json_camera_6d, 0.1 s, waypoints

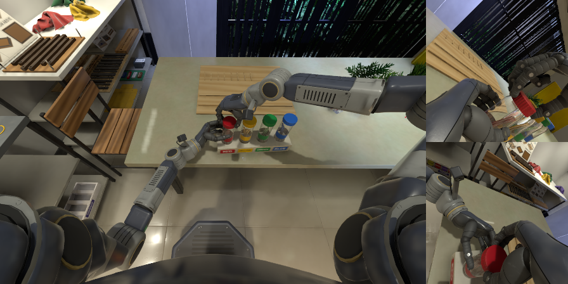R 59 -77 630, 0 54 84, -86 -43 27, 45, tips 15 14 124, 24 72 125, 6 75 125, -10 40 65, -21 39 59. L 58 -48 682, 100 -4 3, 5 85 -53, 41, tips 15 -17 124, 21 -73 125, 4 -73 126, -12 -74 121, -26 -69 109. Base. Head 0 57. Camera 670, 0 -54 -84
{"right": {"position": [0.059, -0.077, 0.630], "rotation": [-0.509, 0.725, -0.464, -0.861, -0.429, 0.274], "gripper": 0.045, "thumb": [0.015, 0.014, 0.124], "index": [0.024, 0.072, 0.125], "middle": [0.006, 0.075, 0.125], "ring": [-0.010, 0.040, 0.065], "little": [-0.021, 0.039, 0.059]}, "left": {"position": [0.058, -0.048, 0.682], "rotation": [0.001, -0.526, -0.851, 0.051, 0.850, -0.525], "gripper": 0.041, "thumb": [0.015, -0.017, 0.124], "index": [0.021, -0.073, 0.125], "middle": [0.004, -0.073, 0.126], "ring": [-0.012, -0.074, 0.121], "little": [-0.026, -0.069, 0.109]}, "base": [0.000, 0.000, 0.000], "head": [-0.001, 0.999]}

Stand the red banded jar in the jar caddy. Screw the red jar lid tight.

{"right": {"position": [0.060, -0.078, 0.631], "rotation": [-0.692, 0.610, -0.386, -0.722, -0.584, 0.371], "gripper": 0.028, "thumb": [0.018, 0.052, 0.113], "index": [0.022, 0.053, 0.120], "middle": [0.005, 0.054, 0.118], "ring": [-0.010, 0.040, 0.062], "little": [-0.021, 0.039, 0.056]}, "left": {"position": [0.056, -0.048, 0.684], "rotation": [0.012, -0.528, -0.849, 0.046, 0.848, -0.527], "gripper": 0.026, "thumb": [0.015, -0.056, 0.111], "index": [0.020, -0.052, 0.119], "middle": [0.005, -0.061, 0.122], "ring": [-0.012, -0.070, 0.120], "little": [-0.026, -0.067, 0.109]}, "base": [0.000, 0.000, 0.000], "head": [-0.001, 0.997]}
